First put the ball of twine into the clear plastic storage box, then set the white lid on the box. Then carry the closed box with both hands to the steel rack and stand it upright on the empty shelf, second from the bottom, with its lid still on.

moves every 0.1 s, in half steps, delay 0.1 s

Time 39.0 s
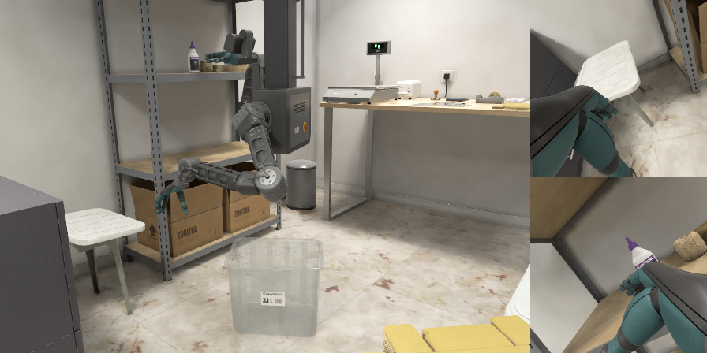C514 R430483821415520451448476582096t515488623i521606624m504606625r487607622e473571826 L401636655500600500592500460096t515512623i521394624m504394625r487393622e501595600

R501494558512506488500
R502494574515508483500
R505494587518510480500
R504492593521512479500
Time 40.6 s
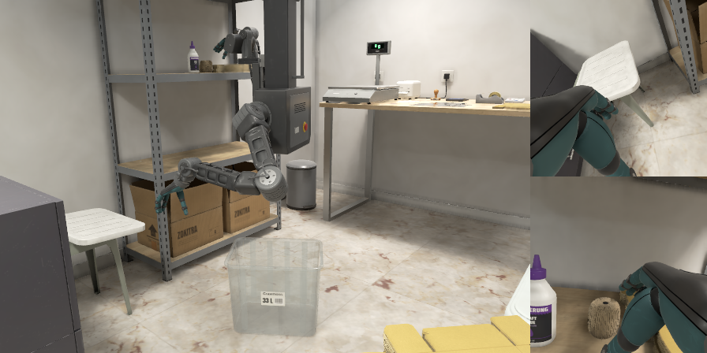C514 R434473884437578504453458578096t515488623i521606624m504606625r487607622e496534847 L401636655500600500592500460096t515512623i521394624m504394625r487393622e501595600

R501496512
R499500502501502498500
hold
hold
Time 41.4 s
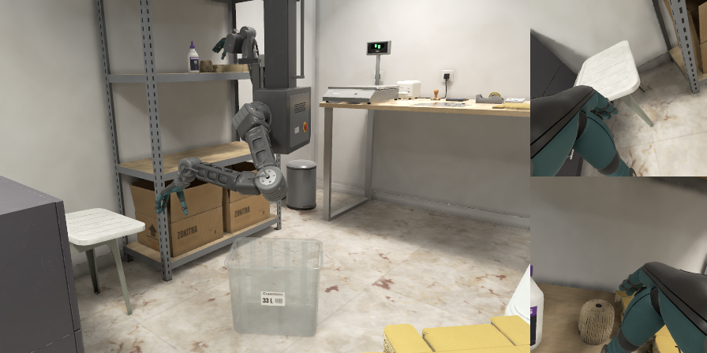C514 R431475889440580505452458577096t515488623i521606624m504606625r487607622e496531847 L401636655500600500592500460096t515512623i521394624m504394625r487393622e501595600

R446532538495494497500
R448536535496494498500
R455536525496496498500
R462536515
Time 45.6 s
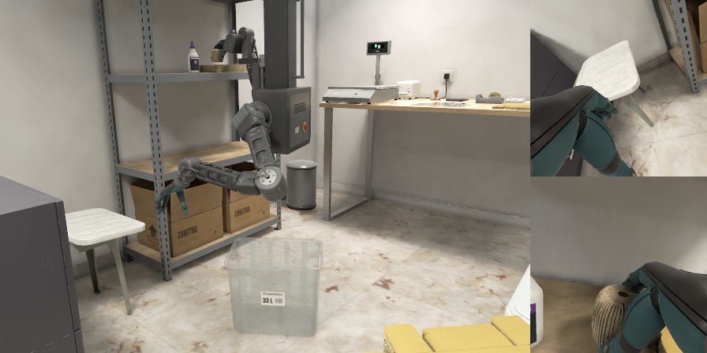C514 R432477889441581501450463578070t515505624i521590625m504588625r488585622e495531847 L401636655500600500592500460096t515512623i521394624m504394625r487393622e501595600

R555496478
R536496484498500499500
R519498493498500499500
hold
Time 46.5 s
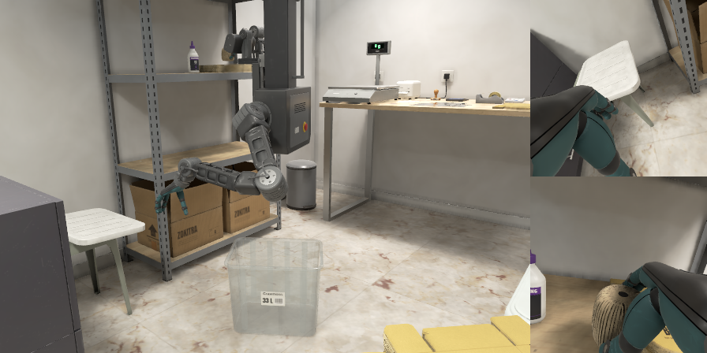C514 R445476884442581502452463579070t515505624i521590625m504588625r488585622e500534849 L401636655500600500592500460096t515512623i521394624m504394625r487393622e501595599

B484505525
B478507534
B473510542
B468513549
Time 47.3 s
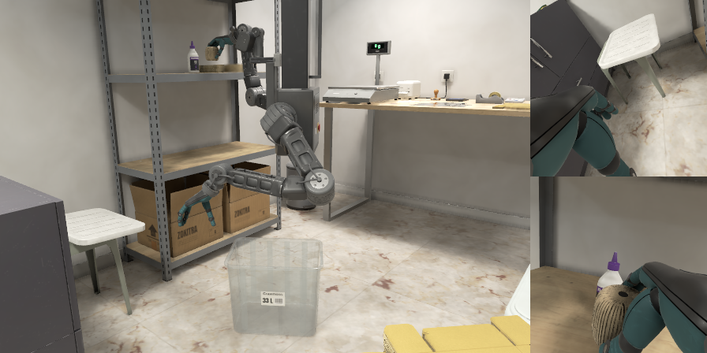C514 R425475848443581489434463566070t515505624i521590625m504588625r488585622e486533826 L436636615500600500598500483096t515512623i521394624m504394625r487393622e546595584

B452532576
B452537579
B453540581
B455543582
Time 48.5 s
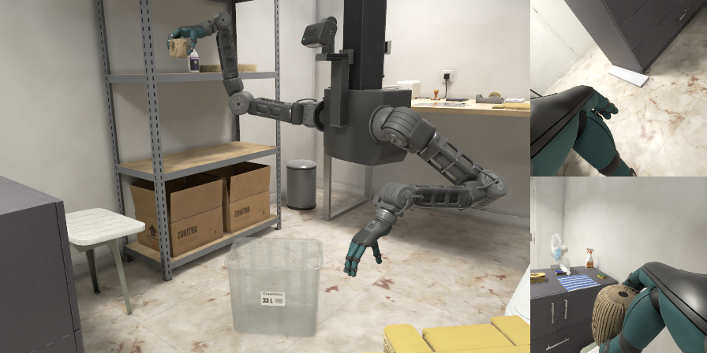C514 R411476693464581455407463508070t515505624i521590625m504588625r488585622e472533716 L570636522500600499586500550096t515512623i521394624m504394625r487393622e674595570

B490533550
B493528543
B496523535
B497517527
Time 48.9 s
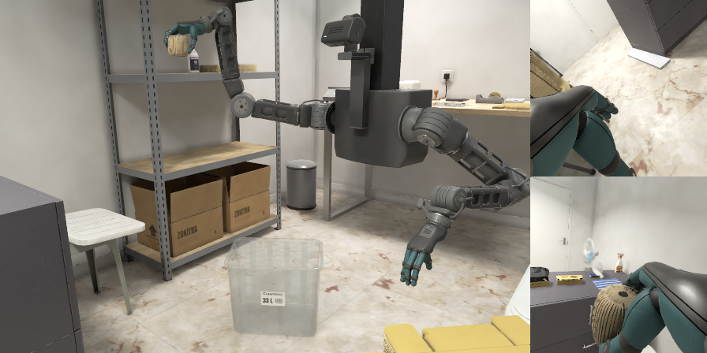C514 R418476654472581449407463493070t515505624i521590625m504588625r488585622e474533687 L602636510500600499577500563096t515512623i521394624m504394625r487393622e697595574

B498511519
B499506510
hold
hold
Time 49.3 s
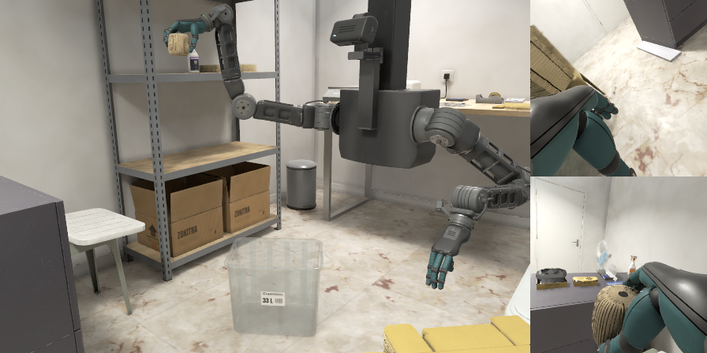C514 R422476639475581448408463487070t515505624i521590625m504588625r488585622e476533675 L615636507500600499573500568096t515512623i521394624m504394625r487393622e705595577

hold
hold
hold
R504518502502498501500
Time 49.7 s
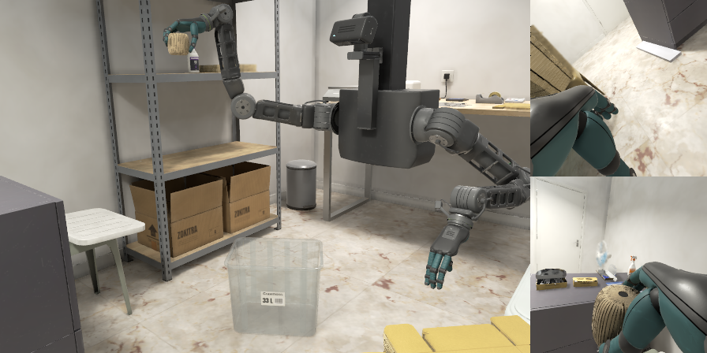C514 R422476640474581448408463488070t515505624i521590625m504588625r488585622e476534675 L614636507500600500573500568096t515512623i521394624m504394625r487393622e705595576

R505538507504496500500
R510562511509492500500
R513580515511490501500e499568557
R516594517511488501500e512572595
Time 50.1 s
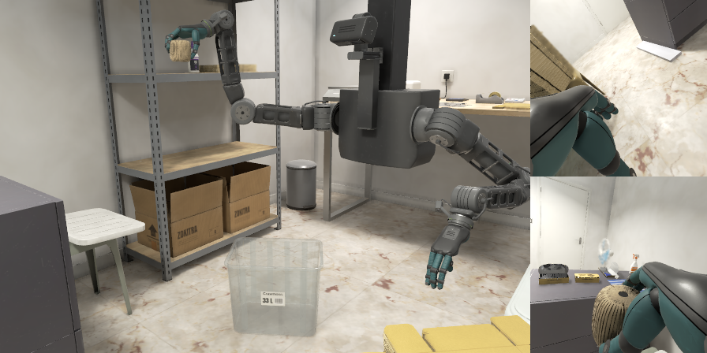C514 R423483641476583450409463483070t515505624i521590625m504588625r488585622e475541678 L614636507500600499573500568096t515512623i521394624m504394625r487393622e705595576

R518600518512488499500t502518499m500494500e524570607
R519602516513488500500e529570587
R517602515513488500500
R517602515513486500500
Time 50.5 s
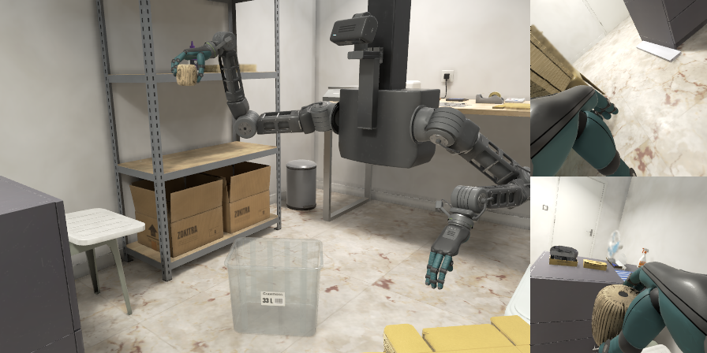C514 R427505645479587456411464472070t515505624i521590625m504588625r488585622e479557698 L614636507500600500573500568096t515512623i521394624m504394625r487393622e705595576

R517602515514486498500
R516604517514488498500
R516604517513488500500
R516604517513488500500
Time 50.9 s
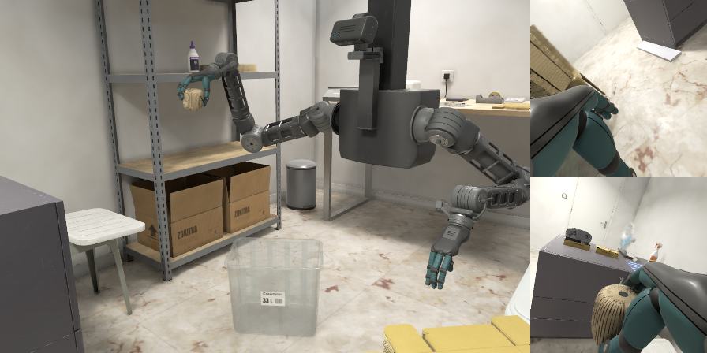C514 R431528648483591462414468460070t516505624i521590625m504588625r488585622e486574704 L614636507500600500573500568096t515512623i521394624m504394625r487393622e705595576

R517602515514488498500
R520602514514488498500
R522602515513488500500t500517500
R524602514513488500500
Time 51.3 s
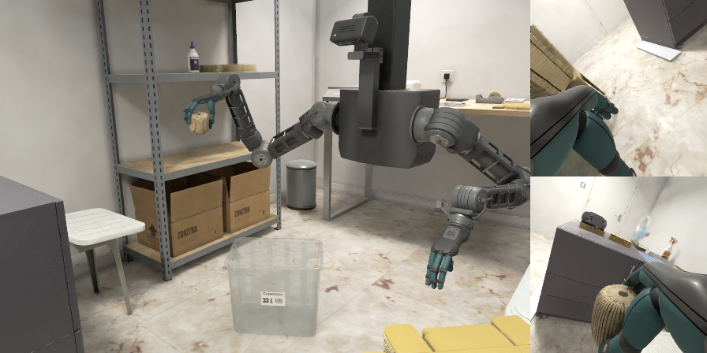C514 R436553652486595471419472448070t516505624i521590625m504588625r488585622e499595704 L614636507500600499573500568096t515512623i521394624m504394625r487393622e705595576

R529600514513488500500
R532600513513488500500
R532598513513488500500
R534598512513488500500
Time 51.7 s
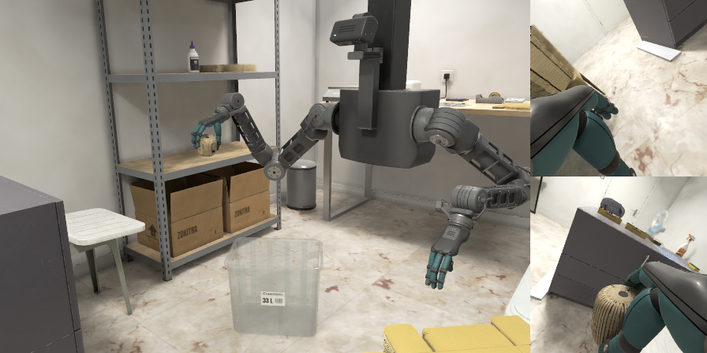C514 R441573655488597478424477440070t515504625i521590625m504588625r488585622e510605705 L614636507500600499573500568096t515512623i521394624m504394625r487393622e705595576

R537598511513488500500
R542596509513488500500
R545596508513488500500
R545594508513488500500e587526504
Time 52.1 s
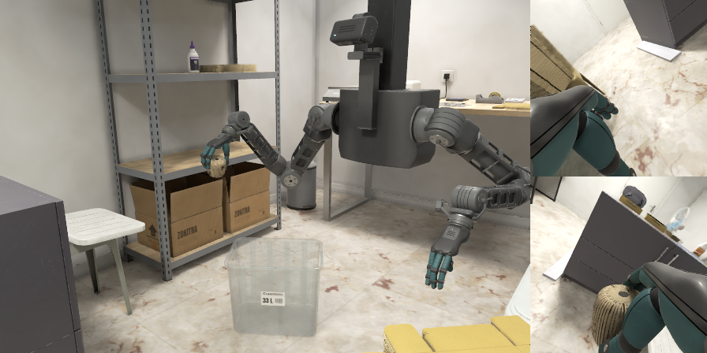C514 R449594658489598486430482431070t515505625i521590625m504588625r488585622e528614707 L614636507500600499573500568096t515512623i521394624m504394625r487393622e705595576

R548592507513488500500e588520502
R550592506513488500500t499517499m501495500
R550592506513488500500
R551592509513488500500
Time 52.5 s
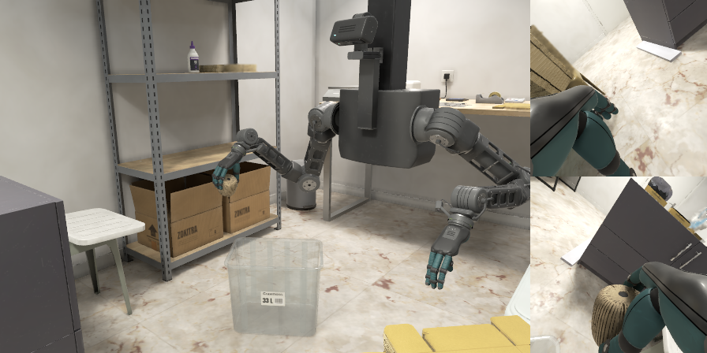C514 R460615660490599495436489424070t515505625i521590625m504588625r488585622e548619709 L614636507500600499573500568096t515512623i521394624m504394625r487393622e705595576

R552592507512488499500
R550592506512488499500e577476534
R550592506513488502500e567466545
R549592508513488502500e555460551
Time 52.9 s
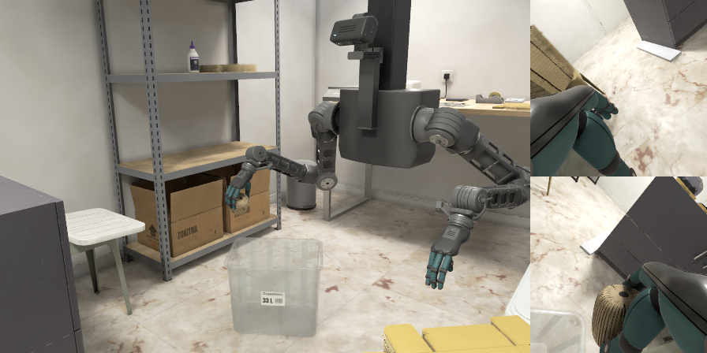C514 R473638662490599504444498417070t514505624i521590625m504588626r488585622e569615716 L614636507500600499573500568096t515512623i521394624m504394625r487393622e705595576

R552592507512488499500e548464534
R550592506512488499500t502517499m500494499e537464533
R549590504511488501500e528466534
R547584505511488501500
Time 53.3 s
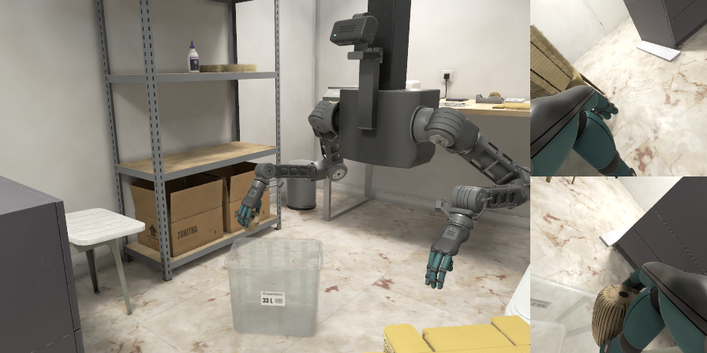C514 R482656664489599511451505413070t514505624i521590625m504588626r488585622e577609722 L614636507500600499573500568096t515512623i521394624m504394625r487393622e705595576

R541574506511490501500
R531556504507492499500
R521536501504496500500
R508516502502498501500
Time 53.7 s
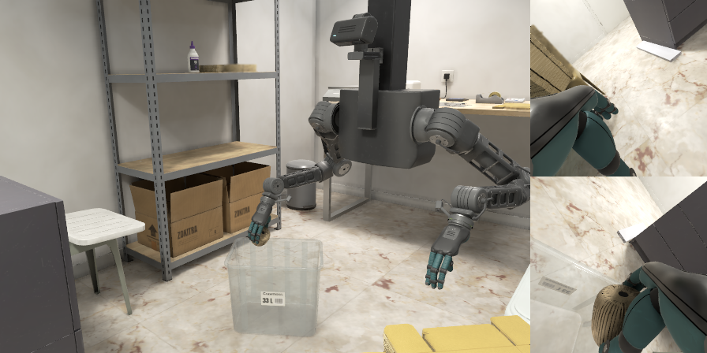C514 R491672666487598518458511410070t515505624i521590625m504588625r488585622e581605724 L614636507500600499573500568096t515512623i521394624m504394625r487393622e705595576

R502504501
hold
hold
R505516503504500497500
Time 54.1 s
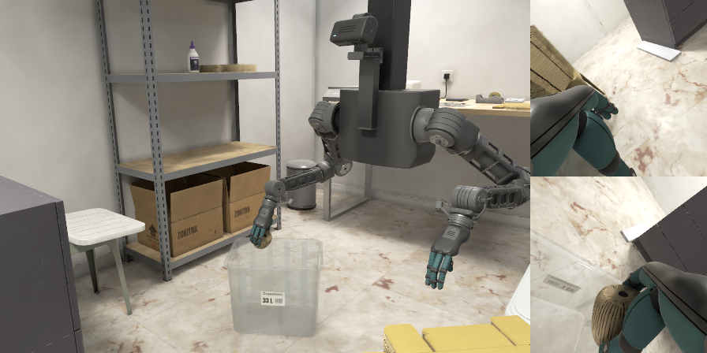C514 R492674666487597518458511410070t515505624i521590625m504588625r488585622e582605724 L614636507500600500573500568096t515512623i521394624m504394625r487393622e705595576

R514536507505500494500
R523560509507500490500e492504498
R530576512511500487500e488506497
R533588514513500486500e486512493
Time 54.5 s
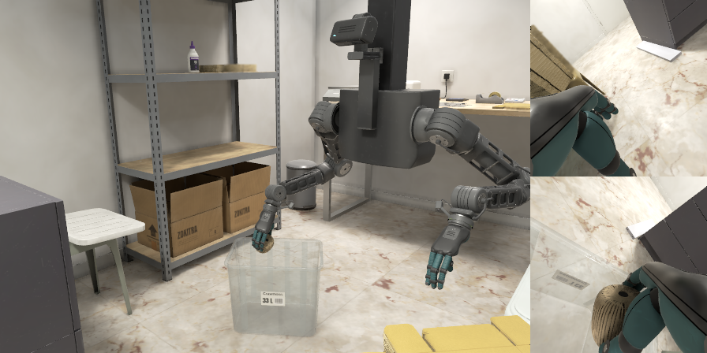C514 R495681667491597522459516410070t515505624i521590625m504588625r488585622e581606723 L614636507500600499573500568096t515512623i521394624m504394625r487393622e705595576

R535594515513500486500e479514492
R537598515511500485500
R537598515512500484500
R535598515511500485500
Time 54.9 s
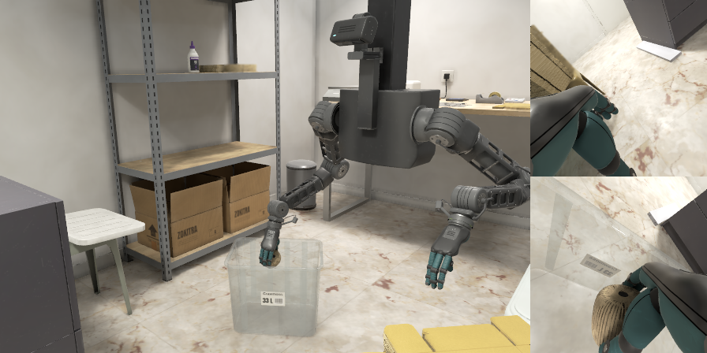C514 R503702671501595531461529413070t515505624i521590625m504588625r488585622e577609721 L614636507500600499573500568096t515512623i521394624m504394625r487393622e705595576

R530598512512500488500
R524594509509500491500
R519590507506500492500e475530459
R513588506504500495500
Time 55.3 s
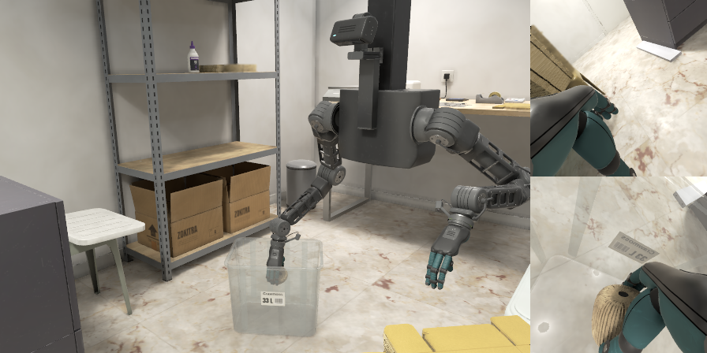C514 R510723674510591539465540416070t515505624i521590625m504588625r488585622e572615714 L614636507500600499573500568096t515512623i521394624m504394625r487393622e705595576

R508588502504500497500
R504586500
R501584498
R500574500
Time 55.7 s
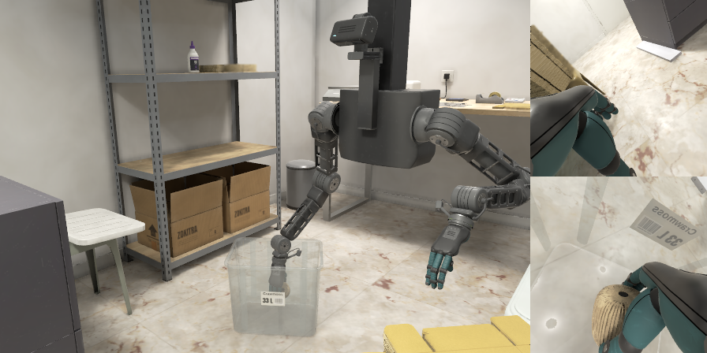C514 R513745675512590542466544417070t515505624i521590625m504588625r488585622e561622702 L614636507500600499573500568096t515512623i521394624m504394625r487393622e705595576

R500560500
R502546501
R502536501498500499500
R502530501
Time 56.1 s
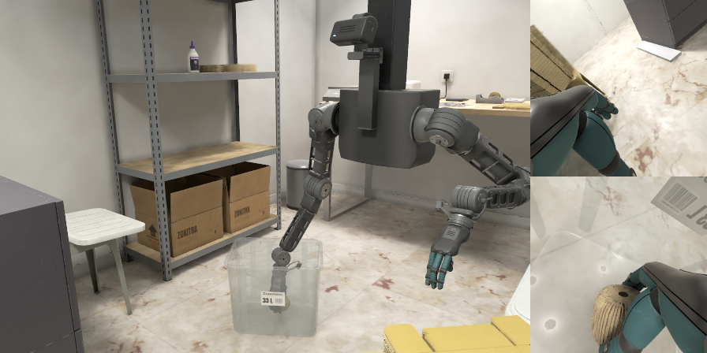C514 R513757675512590542466544417070t515505624i521590625m504588625r488585622e551625693 L614636507500600499573500568096t515512623i521394624m504394625r487393622e705595576

R500528500
R498526499
R499520497
R501510498
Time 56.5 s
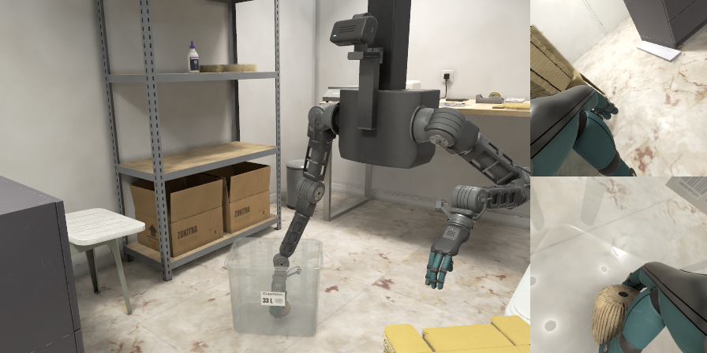C514 R512763675512590541466543416070t515505624i521590625m504588625r488585622e544626685 L614636507500600499573500568096t515512623i521394624m504394625r487393622e705595576

hold
hold
hold
R501500498
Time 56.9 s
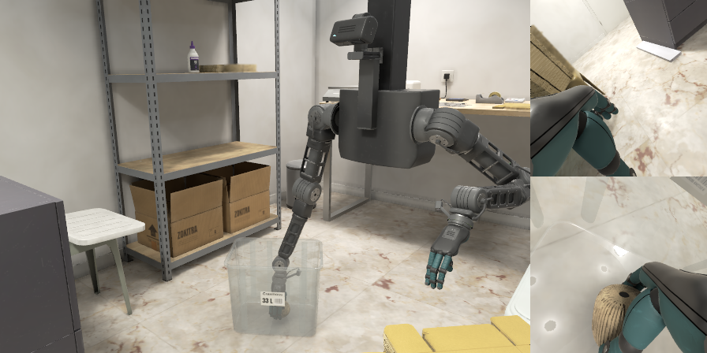C514 R512764675512590541466543417069t515504624i521589625m504587625r488585622e541625682 L614636507500600500573500568096t515512623i521394624m504394625r487393622e705595576

hold
hold
hold
Rt500516500i500495501m500497500
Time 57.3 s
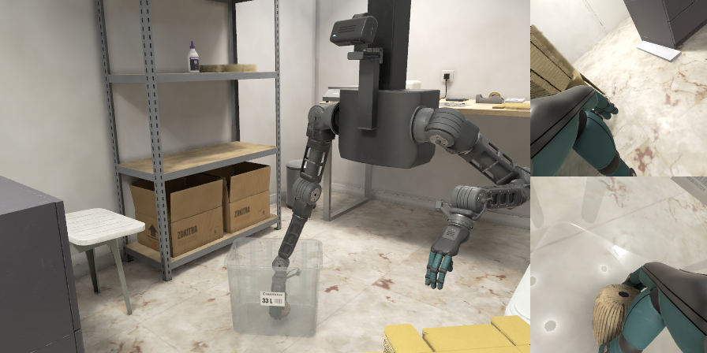C514 R512764675512590541466543417069t515504624i521589625m504587625r488585622e541625682 L614636507500600500573500568096t515512623i521394624m504394625r487393622e705595576

Rt500506500i500498500m500499500
Rt500499500i500501500m500501500r500501500
Rt500497500i500502500m500503500r500503500
Rt500496500i500504500m500505500r500505500
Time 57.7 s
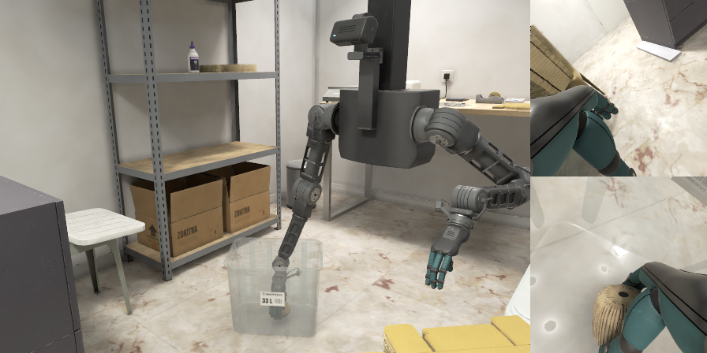C514 R512764675512590541466543416071t515503624i521590625m504588625r488586622e541625682 L614636507500600499573500568096t515512623i521394624m504394625r487393622e705595576

Rt500489500i500509500m500512500r500514500
Rt500491500r500513500
Rt500495500i500506500
hold
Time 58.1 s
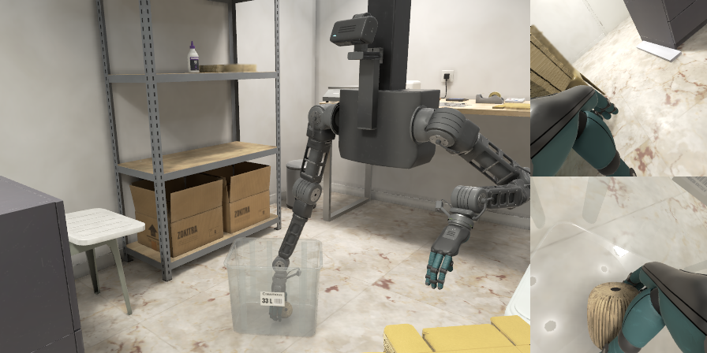C514 R512764675512590541466543416092t515492624i521599625m504599625r488600622e541625682 L614636507500600499573500568096t515512623i521394624m504394625r487393622e705595576

Rt500501500
hold
hold
hold
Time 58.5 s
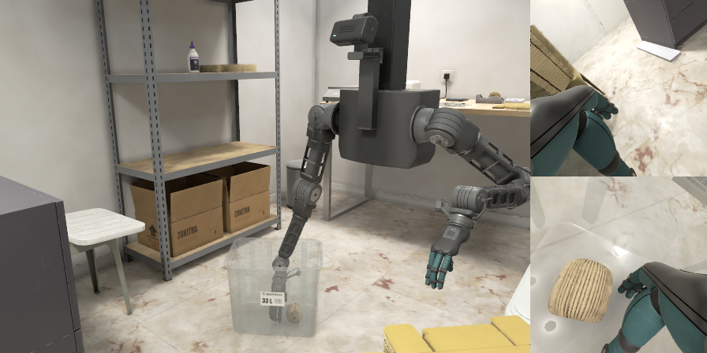C514 R512764675512590541466543416092t515493624i521600625m504600625r488601622e541625682 L614636507500600499573500568096t515512623i521394624m504394625r487393622e705595576

hold
hold
hold
hold
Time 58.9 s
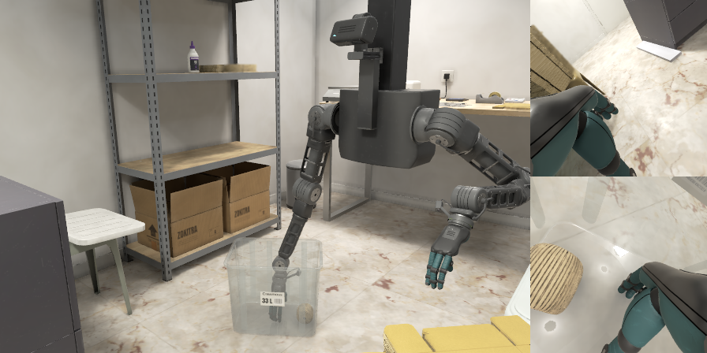C514 R512764675512590541466543416093t515493624i521600625m504600625r488601622e541625682 L614636507500600499573500568096t515512623i521394624m504394625r487393622e705595576

hold
hold
hold
hold
